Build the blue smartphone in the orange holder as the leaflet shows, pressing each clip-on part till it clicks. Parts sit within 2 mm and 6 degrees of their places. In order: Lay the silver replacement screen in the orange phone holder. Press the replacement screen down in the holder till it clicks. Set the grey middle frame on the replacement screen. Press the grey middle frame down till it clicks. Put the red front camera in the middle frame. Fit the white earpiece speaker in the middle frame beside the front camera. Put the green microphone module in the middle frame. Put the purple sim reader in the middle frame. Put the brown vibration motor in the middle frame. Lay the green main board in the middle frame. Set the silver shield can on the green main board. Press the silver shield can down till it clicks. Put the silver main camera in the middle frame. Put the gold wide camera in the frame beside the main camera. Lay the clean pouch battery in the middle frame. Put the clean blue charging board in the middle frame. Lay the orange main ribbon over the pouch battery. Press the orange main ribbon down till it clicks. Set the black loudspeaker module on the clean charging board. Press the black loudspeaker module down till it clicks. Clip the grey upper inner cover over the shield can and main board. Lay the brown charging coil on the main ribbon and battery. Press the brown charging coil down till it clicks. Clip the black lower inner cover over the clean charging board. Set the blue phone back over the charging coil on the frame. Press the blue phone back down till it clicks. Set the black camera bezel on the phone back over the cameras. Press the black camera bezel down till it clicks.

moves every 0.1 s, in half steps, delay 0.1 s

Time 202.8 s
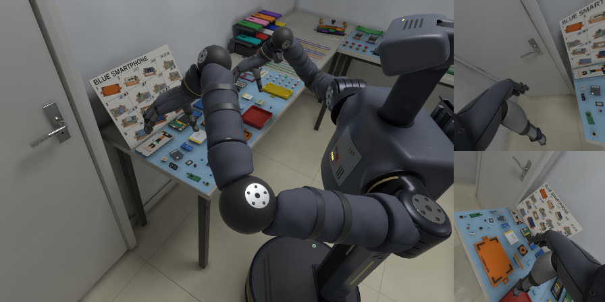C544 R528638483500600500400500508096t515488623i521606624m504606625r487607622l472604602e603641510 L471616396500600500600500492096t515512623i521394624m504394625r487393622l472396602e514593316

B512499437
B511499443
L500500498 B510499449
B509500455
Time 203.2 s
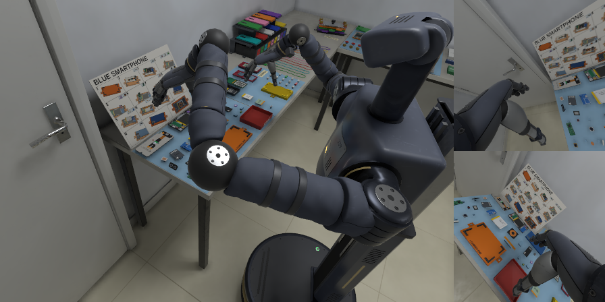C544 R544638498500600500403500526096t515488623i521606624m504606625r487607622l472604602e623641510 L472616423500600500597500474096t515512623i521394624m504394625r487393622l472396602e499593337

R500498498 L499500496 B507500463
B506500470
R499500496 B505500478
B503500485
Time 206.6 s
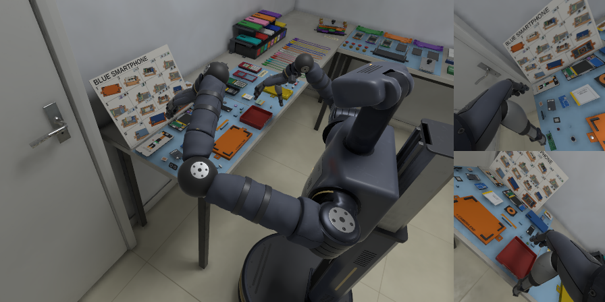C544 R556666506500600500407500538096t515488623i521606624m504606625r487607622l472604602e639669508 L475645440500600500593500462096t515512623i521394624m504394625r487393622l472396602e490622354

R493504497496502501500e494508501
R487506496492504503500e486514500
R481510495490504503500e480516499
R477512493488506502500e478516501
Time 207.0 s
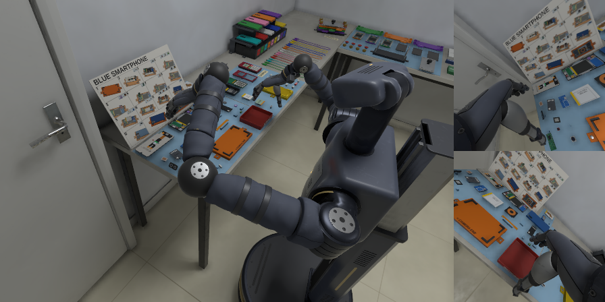C544 R554667505499600496408500539096t515488623i521606624m504606625r487607622l472604602e637671508 L475645440500600500593500462096t515512623i521394624m504394625r487393622l472396602e490622354

R472514490486506502500e472518500
R465516485484506504500e465522499
R459514482483506505500e458522500
R452514477482506503500e452520503
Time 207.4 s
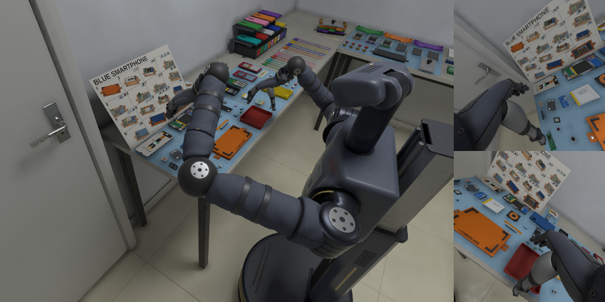C544 R547670502496599485410503543096t515488623i521606624m504606625r487607622l472604602e631674508 L475645440500600500593500462096t515512623i521394624m504394625r487393622l472396602e490622354

R447512472482504503500e446518502
R440510467482504503500e439516501
R435508461484504500500e434512502
R432504454486502500500
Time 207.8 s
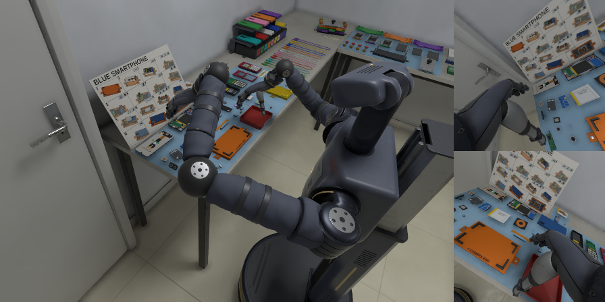C544 R535673495495596472411508546096t515488623i521606624m504606625r487607622l472604602e620678509 L475645440500600500593500462096t515512623i521394624m504394625r487393622l472396602e490622354

R429502448488500500500
R428498442490500498500e421494500
R430494438493498497500e421484500
R431492436497498496500e421476500
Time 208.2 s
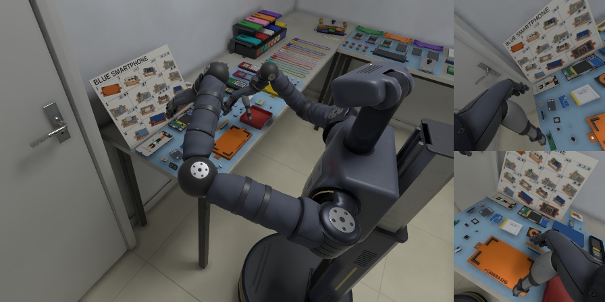C544 R520673482497593464412514545096t515488623i521606624m504606625r487607622l472604602e603678509 L475645440500600500593500462096t515512623i521394624m504394625r487393622l472396602e490622354

R435490433499500496500e421470498
R439488434504500497500e422462496
R444486438508500497500e426456493
R448486441512502496500e428448491
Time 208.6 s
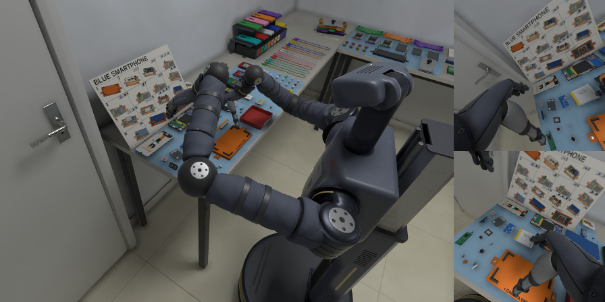C544 R506670468500594465412516544096t515488623i521606624m504606625r487607622l472604602e585671508 L475645440500600500593500462096t515512623i521394624m504394625r487393622l472396602e490622354

R453486446514502498500e436444490
R461488453516504500500e444442488
R466488461518504499500e450442487
R469488468518506501500e455442487
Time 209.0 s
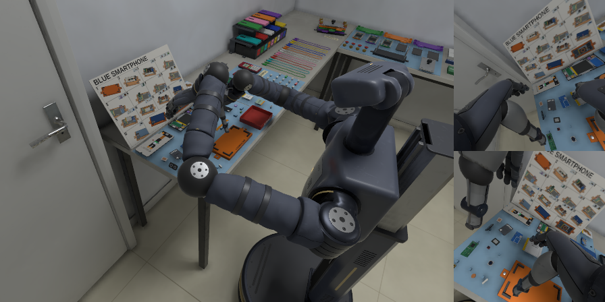C544 R496668457501597476413513548096t515488623i521606624m504606625r487607622l472604602e570659506 L475645440500600500593500462096t515512623i521394624m504394625r487393622l472396602e490622354

R472488474519506503500e464444487
R477488481517506504500e470448486
R480488487514506502500e474452486
R484490490514506502500e480458489
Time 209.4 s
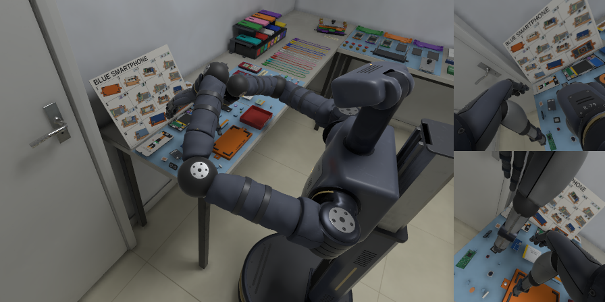C544 R490665453499599489415505553096t515488623i521606624m504606625r487607622l472604602e562647503 L475645440500600500593500462096t515512623i521394624m504394625r487393622l472396602e490622354

R486496486514502500500e480466487
R489502481512496498500e479478485
R492504485508496497500e486486488
R497502490504498497500
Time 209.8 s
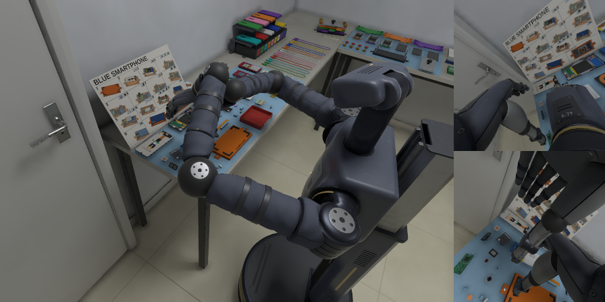C544 R488665450499600499415500553096t515488623i521606624m504606625r487607622l472604602e557640499 L475645440500600500593500462096t515512623i521394624m504394625r487393622l472396602e490622354

R499500496
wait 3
Rr500499500
Ri501500500m501500500r500482501l500495503
Ri502500500r501452490l503467506
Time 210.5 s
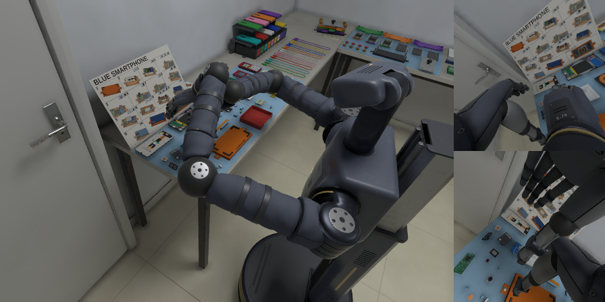C544 R487665449500600500415500553096t515488623i521606624m504606625r487606622l472604602e556639498 L475645440500600500593500462096t515512623i521394624m504394625r487393622l472396602e490622354

Ri502500500m502500500r502438461l507440489
Rr502457449l507443460
Rr501483462l502471455
Rr501498481l500496471
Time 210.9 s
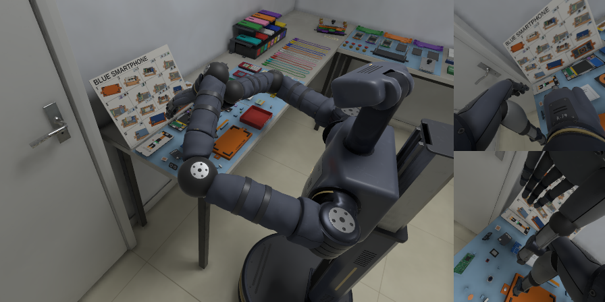C544 R487665449500600500415500553096t515488623i523606624m506606625r489542586l478544591e556639498 L475645440500600500593500462096t515512623i521394624m504394625r487393622l472396602e490622354

Rl500502489
R498500500t500503501i500494501m500497500r500500495l501500496 L502500498
R484506504t500511501i500492501m500488500r500500498 L501500480
R465512509i501493501m500489500 L501500455
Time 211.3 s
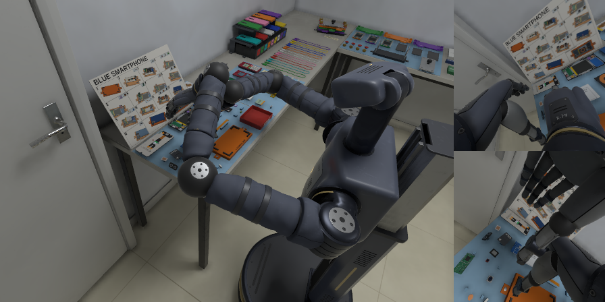C544 R487665449500600500415500553096t515488623i523604625m506606625r490540567l478539561e556639498 L475645440500600500593500462096t515512623i521394624m504394625r487393622l472396602e490622354

R432524517500502502500t500506500i501495500m500495500 L503500411
R400534523t500503500i500497500m500498500l500500499 L506500366
R375546531500502502500t500501500e457512456 L507500321e491520335
R364554537502504502500e448510441 L510498288e514522302
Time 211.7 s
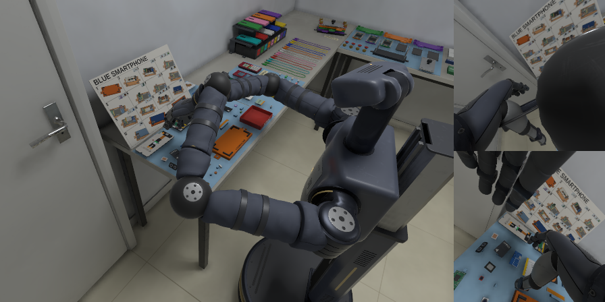C544 R473670453500600500416500554082t515498624i524595625m506596625r490540566l479539560e551641494 L476645422500600500593500462096t515512623i521394624m504394625r487393622l472396602e487625337

R378552533e450512435 L511498282e543526291
R397550528e454514434 L512500288e574530296
R419550525501502504500 L514498298e604528308
R444552517 L513500306e629534326
